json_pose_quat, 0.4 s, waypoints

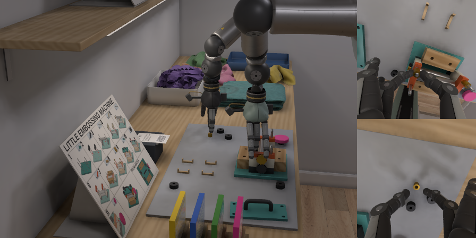R 592 -228 52, 0 0 -100, 24 -97 0, 27, tips 0 -23 145, 23 102 129, 0 22 147, -23 102 129. L 411 72 121, 0 0 -100, 25 -97 0, 10, tips 0 15 144, 23 -82 144, 0 -12 146, -23 -79 145. Base. Camera 337 1568 765, 19 -92 -35, -98 -21 -1
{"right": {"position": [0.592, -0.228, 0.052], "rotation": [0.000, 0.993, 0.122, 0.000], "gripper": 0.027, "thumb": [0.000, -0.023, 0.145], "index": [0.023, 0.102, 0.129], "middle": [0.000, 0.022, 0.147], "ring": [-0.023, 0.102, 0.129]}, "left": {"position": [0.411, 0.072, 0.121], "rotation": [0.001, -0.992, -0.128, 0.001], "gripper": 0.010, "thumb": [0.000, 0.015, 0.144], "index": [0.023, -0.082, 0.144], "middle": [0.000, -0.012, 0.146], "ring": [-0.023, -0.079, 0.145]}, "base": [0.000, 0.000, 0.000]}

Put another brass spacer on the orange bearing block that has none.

{"right": {"rotation": [0.000, 0.992, 0.126, -0.001], "index": [0.023, 0.102, 0.130], "middle": [0.000, 0.021, 0.147], "ring": [-0.023, 0.102, 0.130]}, "left": {"position": [0.411, 0.071, 0.111], "rotation": [0.001, -0.991, -0.133, -0.003], "gripper": 0.000, "thumb": [0.000, 0.008, 0.141], "index": [0.023, -0.083, 0.143], "middle": [0.000, 0.000, 0.141]}, "base": [0.001, 0.001, 0.001]}
